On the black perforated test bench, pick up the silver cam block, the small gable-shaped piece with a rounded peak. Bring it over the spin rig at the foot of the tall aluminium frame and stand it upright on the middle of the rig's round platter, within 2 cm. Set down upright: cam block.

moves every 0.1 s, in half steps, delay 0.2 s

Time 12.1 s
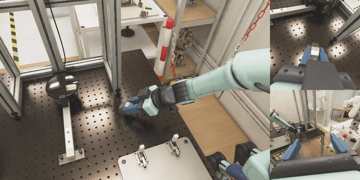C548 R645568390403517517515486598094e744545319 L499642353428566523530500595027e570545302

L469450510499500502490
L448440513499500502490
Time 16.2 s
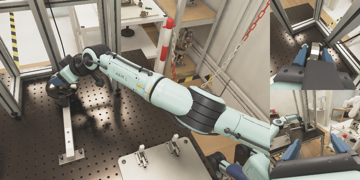C548 R645568390403517517515486598094e744545319 L437624371430566529538500592050e540588313

L538464484
L552448479
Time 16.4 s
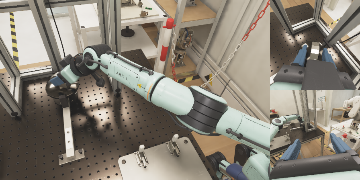C548 R645568390403517517515486598094e744545319 L438623371430565529538500592050e541586312

L558436474
L558436474
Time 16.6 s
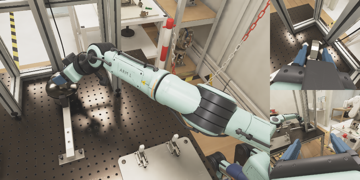C548 R645568390403517517515486598094e744545319 L440621370430565529538500592050e542581309

L548446479
L537460486
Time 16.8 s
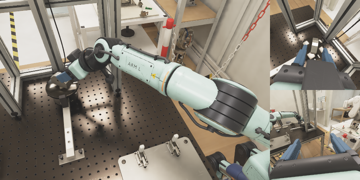C548 R645568390403517517515486598094e744545319 L447614367430565529538500592050e546572304

L520478492
hold
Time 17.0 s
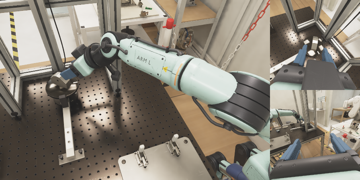C548 R645568390403517517515486598094e744545319 L451610365430565529538500592050e550565301

L500500500
hold
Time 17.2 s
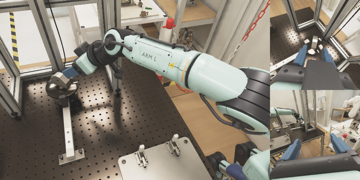C548 R645568390403517517515486598094e744545319 L453607364430565529538500592050e552562300

hold
hold
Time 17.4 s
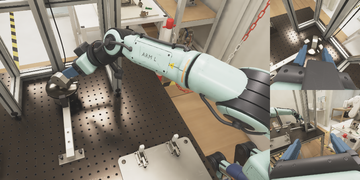C548 R645568390403517517515486598094e744545319 L453607364430565529538500592050e552562300

hold
hold
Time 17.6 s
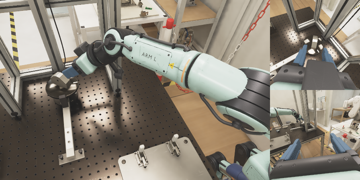C548 R645568390403517517515486598094e744545319 L453607364430565529538500592050e552562300

hold
hold
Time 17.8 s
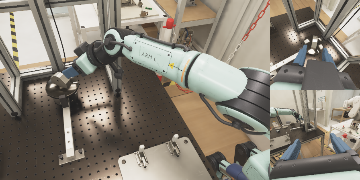C548 R645568390403517517515486598094e744545319 L453607364430566529538500592050e552562300

hold
hold
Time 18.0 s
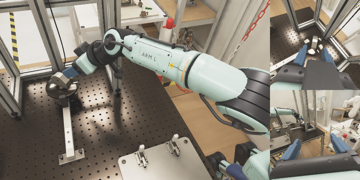C548 R645568390403517517515486598094e744545319 L453607364430566529538500592050e552562300

done
